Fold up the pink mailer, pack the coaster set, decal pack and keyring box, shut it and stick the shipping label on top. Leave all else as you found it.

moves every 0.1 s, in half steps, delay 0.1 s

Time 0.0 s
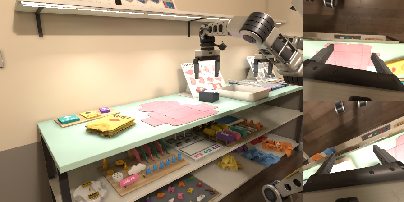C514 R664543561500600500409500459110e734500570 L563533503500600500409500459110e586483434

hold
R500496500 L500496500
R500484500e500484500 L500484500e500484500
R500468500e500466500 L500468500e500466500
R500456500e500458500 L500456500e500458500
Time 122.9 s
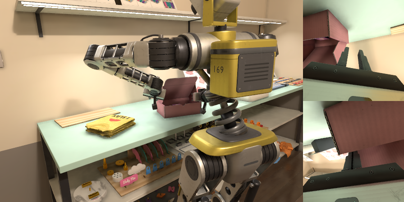C514 R560571560478524594403495478002e630521530 L497563535496553585405472514028e442502463

L525424520465534524500e536362507
L523430517468530521500e551370505
L522430515470528520507e560382500
L522430518472526520500e552416498
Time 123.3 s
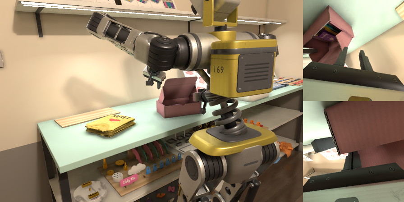C514 R560571560478524594403496478002e630521530 L502546539506573569419464545042e448473462

L522434518472526520500e532460505
L522434515470528520508e520488514
L529426518465534524500e533492530
L541426523462538526513e560490549
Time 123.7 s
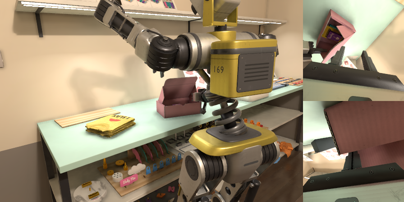C514 R560571560478524594403496478002e630521530 L506530543505586550436464568050e456461463

L563462531466534522500e580500567
L581508537475526517514e593516578
L591538543480520514500e603532580
L596550547484516512513e610546573
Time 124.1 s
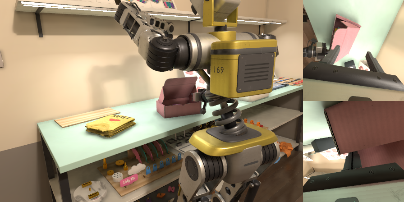C514 R560571560478524594403496478002e630521530 L521525550501596528460475588077e473461477

L593552546485516511500e616554563
L586548543487514510500e620562549
L560542517492508507500
L527536487497504502500
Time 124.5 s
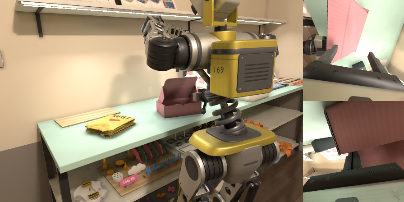C514 R560571560477524594403496478002e630521530 L542536559496599516472484595090e499473492

L505534476497500499500
L502538476497500499496
L503544480496500500500
L502550487495500498493
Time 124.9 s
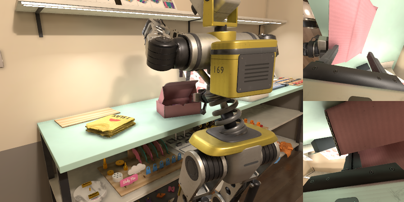C514 R560571560477523595403496478002e630521530 L544543554496599514473486595085e500476493

L501550493
L499546498497500499488e503518505
L497542502496500500500
L495538507497500499482
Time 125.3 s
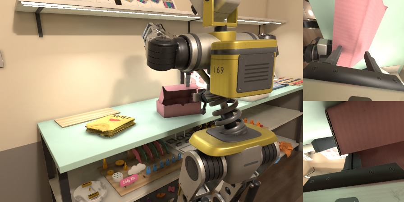C514 R560571560478523595402496478002e630521530 L545551553498600510473490596066e500481494

L495534507500500500500
L494526513506500503485
L493520516520500507500
L494520513528500509500
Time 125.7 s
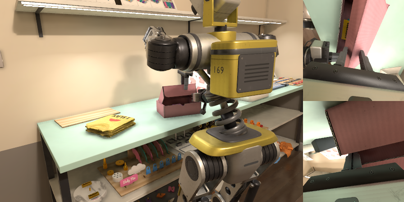C514 R560571560478523595402496479002e630521530 L544556555497599512473487595034e501484495

L494516510522498506500
L495512507
hold
L498508504500500500500
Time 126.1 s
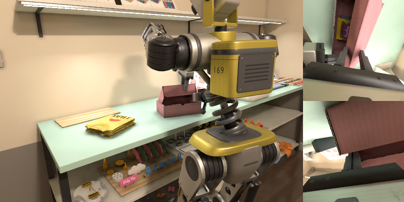C514 R560571560478524595402496479002e630521530 L544557556493597525474474593034e500481494

hold
R499500498499500503512 L497506502
hold
hold
hold
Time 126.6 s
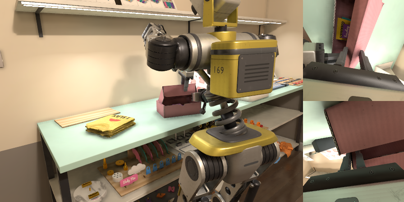C514 R560571560478524595402495479014e630521530 L544558556493597525474474593034e500481494

R502500499499498498500
R513492470502496495500e521512488
R526482432503496489500e539532476 L497506502
R529482426501498490500e533532477 L496512498508502502500
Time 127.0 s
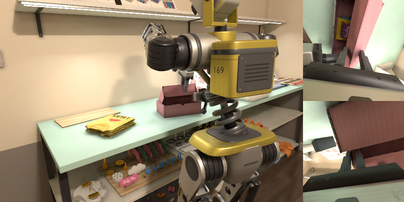C514 R561570557477524594403497477014e632522529 L544558556493597525474475593034e500481494

R518486443502498495503e520526482 L496518493517508506500e485494497
R512494468505494488500e520522482 L497522490522508506500e481498499
R509502488509490476500e522510485 L499526489524504505503e486502499
R510504497510486469500e524504486 L499528487525500507500e492508502
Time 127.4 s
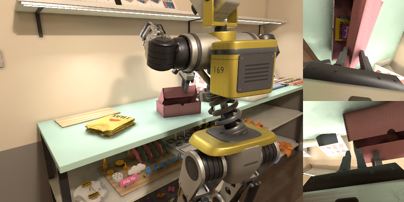C514 R566567544476524594404505474017e638528525 L544560555492593535479464591034e497480494

R509506500509486467504e524500486 L501530486525500507503e498516504
R508506498510486469500e517494493 L502532487524500505500e497524506
R508504498512484468500 L500530488518500504510e495530507
R509506500511484466500e521490493 L501524486487500498500e487530505
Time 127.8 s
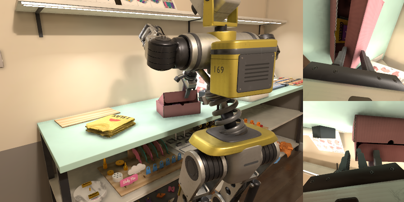C514 R568568544472523593411530466021e643528522 L544566552488584553481446582040e496483494

R511506499510486469504e524498486 L501516481451500491505
R510506497510486469500 L503512480437500485500
R507506496509484467503 L504514482438500484500
R508504498509484467500e517488490 L503516485446500487500
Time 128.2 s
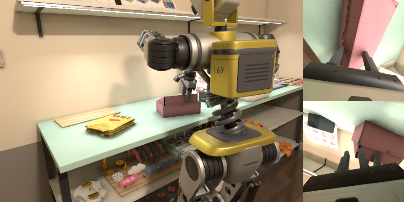C514 R570569543467523591426554460025e647526521 L545569548493595529478470593056e493489495

R511506499510486469500e523492487 L503516489455500489500
R511506499512486468500e517492490 L502520495468500493500
R510506497512486468504e517492490 L501524497479500496503
R510506497510486469500e521492488 L501522497
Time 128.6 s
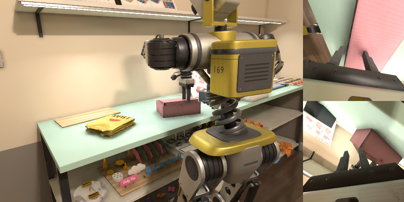C514 R572571543463525589447574457028e651523519 L545573546501600496477504597056e498499497

R510506497509486467500e525494483 L501516497497500499500
R508506498509484467500e522492483 L500510500
R510506497510484469505
R510506497510486469500e518492487
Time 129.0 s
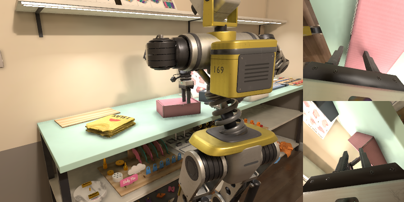C514 R574572542459528587473587459032e656522515 L546575546502600492477509597059e499502497

R511506499510486469500e518496483
R511508499510486469500
R512506500510486469500
R525504516508486474500
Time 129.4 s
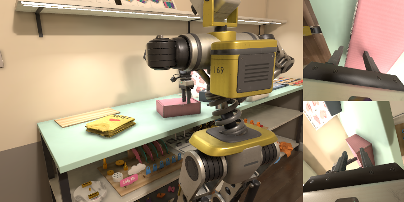C514 R576573541457531584499594465037e660520512 L546575546502600492477508597059e499502497

R540500535508486482500e549464456
R558496557507488492500
R572494574505490502500
R579492582505490504500
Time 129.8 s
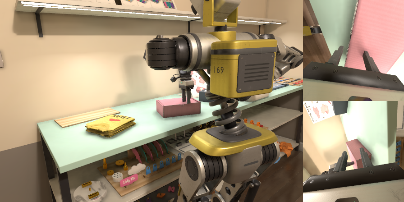C514 R585573548453532582516595472037e669513504 L546575546502600492477508597059e499502497

R581492583505490504497
R581492583505490504500
R580492584504490502500
R580490584504490502500
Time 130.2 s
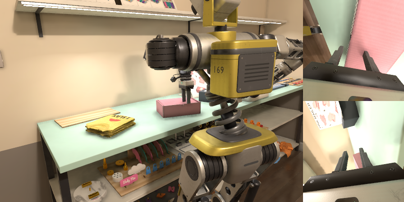C514 R603571567446527579515596477034e675506494 L546575546502600492477508597059e499502497

R581490583505490504497
R580492584505490504500
R575494584505490504500
R539500581504492502500e468518553
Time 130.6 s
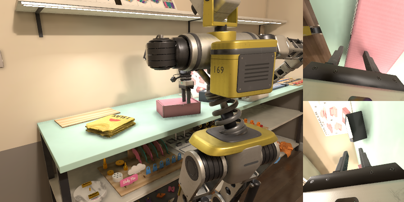C514 R621569585439523576515597482031e675506496 L546575546502600492477508597059e499502497

R494506575501496502500e458518560
R480504550e469514543
R490504519e487502517
Re498498504
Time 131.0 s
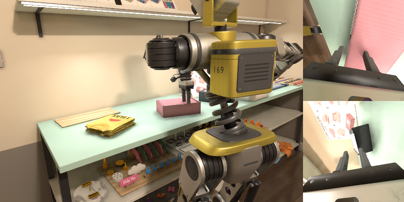C514 R624569601435521573514598484031e667510507 L546575546502600492477508597058e499502497

hold
R498502501500500500492 L500504500500500500497
R480510518 L497482502500498500500
R458522540 L490454506500492500490
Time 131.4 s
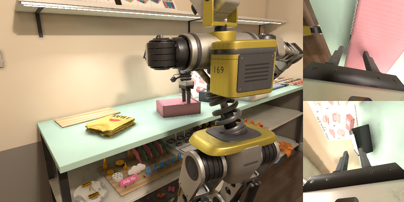C514 R623570601436521574514598484023e667510508 L546575546502600492477508597059e499502497

R454522545 L477454516503482498500
R465516536 L464474522505474497493
R481508520 L459486525507468496500
R495502507500500500497 L459490525508468498500
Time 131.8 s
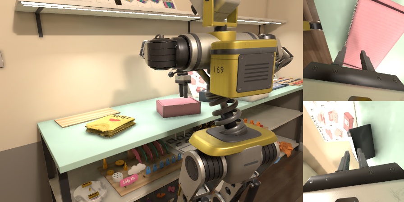C514 R615574610435521573514598484023e658514516 L541567549504600495465506594042e495498496

R500500500 L472494516506480499500
L490498506
L498500501500498500500
R500500500500500500480
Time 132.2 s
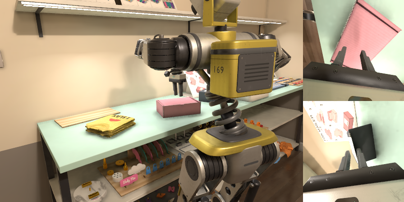C514 R614574610435521573514598484020e657515516 L535566552506600500451503587042e490497495

hold
L498500501500500500493
R508502493 L487498510502490499500e494490497
R516498488 L468492521506476499493
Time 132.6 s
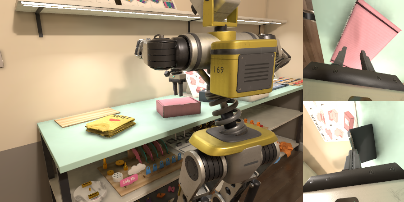C514 R614573610435520573514598485000e657515516 L535566552506600499451503587035e490497495

R524492482 L459488525508468498500
R523484480 L458490526508468498493
R524470482 L458490526508468498500
R524454482 L457490525509468495493
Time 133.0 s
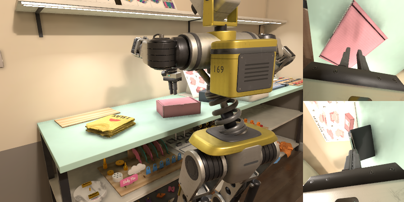C514 R618572607435521573514598484000e661512513 L527564557507600506433500575021e485495494

R515434487 L457490525509468495500
R506420494500500500500 L458488524508468498500
R502444499 L473492518504478500500
R502480499
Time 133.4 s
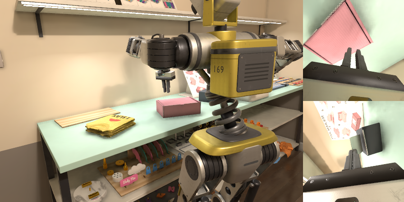C514 R622558604436521574514598484000e669505505 L517561563507599514417498556014e480494493

hold
hold
hold
L500500500
